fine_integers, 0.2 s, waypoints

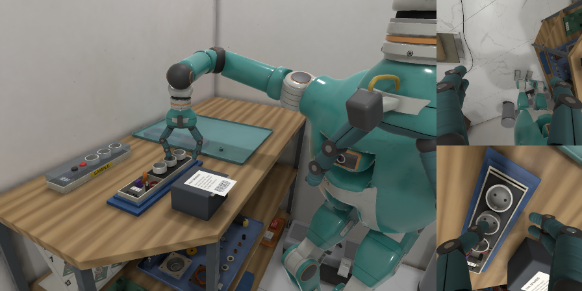R 461 -335 76, 1 0 -100, -87 50 -1, 63, tips 0 -42 147, 12 38 147, -12 38 147. L 523 263 288, 0 0 -100, 0 -100 0, 126, tips 0 75 145, 12 -74 147, -12 -74 147. Base. Camera 783 371 462, -49 -76 -42, -85 53 3
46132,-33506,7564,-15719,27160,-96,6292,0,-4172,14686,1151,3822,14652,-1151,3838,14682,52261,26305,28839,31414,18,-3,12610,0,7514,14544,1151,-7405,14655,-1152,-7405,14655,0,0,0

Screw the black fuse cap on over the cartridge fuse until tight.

45320,-35984,9856,-15074,27582,37,4374,0,-3149,14585,1151,2579,14653,-1152,2594,14684,52224,26315,28825,31412,18,1,12610,0,7514,14545,1152,-7405,14655,-1152,-7405,14655,-1,-2,-1
